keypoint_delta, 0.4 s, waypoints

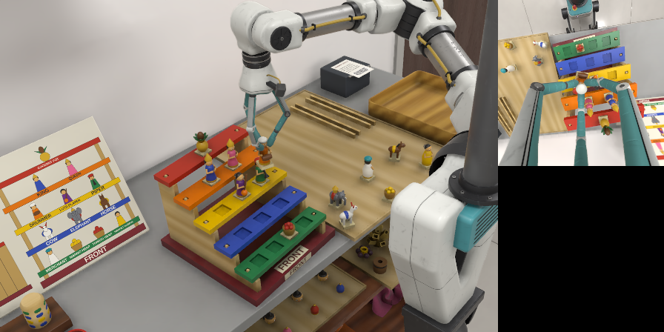R -33 724 1119, -1 100 1, -100 -1 -7, 14, tips 0 -12 199, 12 7 199, -12 7 199. Base. Camera 1028, -5 57 82, 100 9 0

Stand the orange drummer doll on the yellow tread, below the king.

R401522457483500507515500492t500506498i493496498m507496498 B500500500
